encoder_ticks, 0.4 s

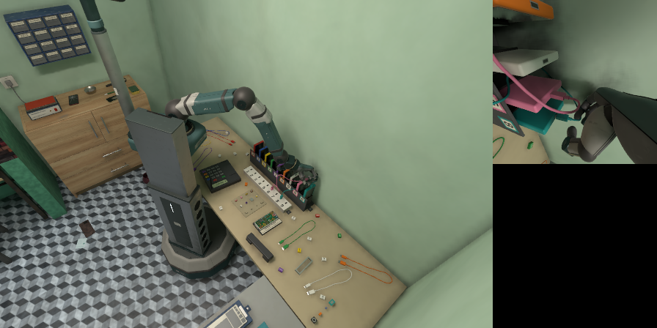R joints 79 64 90 -33 -63, 170 -688 198, -42 -64 -64, 83 -55 0, 8, tips 17 30 106, 18 64 108, 6 44 74. Torso joints 806. Base. Camera -754 -691 1249, 64 26 -73, 39 -92 1
2947,2776,3071,1673,1329,8,17,30,106,18,64,108,6,44,74,806,0,0,2048

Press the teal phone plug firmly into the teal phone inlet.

2949,2788,3050,1680,1329,9,17,30,106,17,64,108,6,44,74,806,0,0,2048
